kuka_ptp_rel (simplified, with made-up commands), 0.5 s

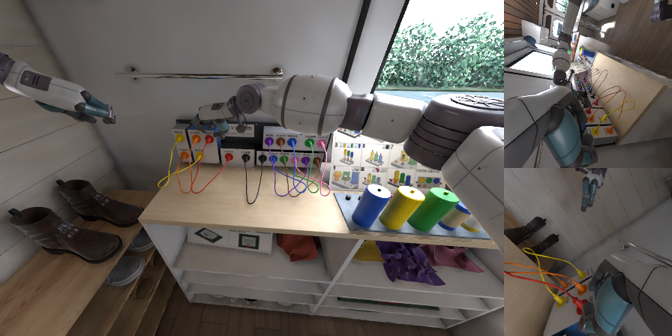R joints 130 24 -92 84 97 -28 -28, 891 168 177, 44 28 -85, 11 93 36, 14, tips 24 34 133, 26 82 135, 8 54 93. L joints 137 79 -82 98 124 -64 -91, 745 437 282, 65 -5 -76, 8 100 0, 13, tips 24 -35 133, 26 -82 135, 9 -54 93. Torso joints 289. Base. Head 0 35. Camera 263 0 455, 81 0 -58, 0 -100 0

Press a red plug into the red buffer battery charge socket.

R: PTP_REL {A1 -0.40, A2 3.78, A3 -1.84, A4 2.90, A5 1.01, A6 -2.47, A7 -3.91}
R: GRIP(6.3)
R: SET_thumb({thumb_x 0.8, thumb_y 4.1, thumb_z -1.1})
R: SET_index({index_x 0.7, index_y -3.3, index_z -1.6})
R: SET_middle({middle_x 0.1, middle_y 0.7, middle_z -1.1})
L: PTP_REL {A1 0.10, A2 -0.01, A3 0.07, A4 -0.07, A5 0.04, A6 -0.12, A7 0.02}
L: GRIP(13.3)
SET_torso({t1 -1.3})
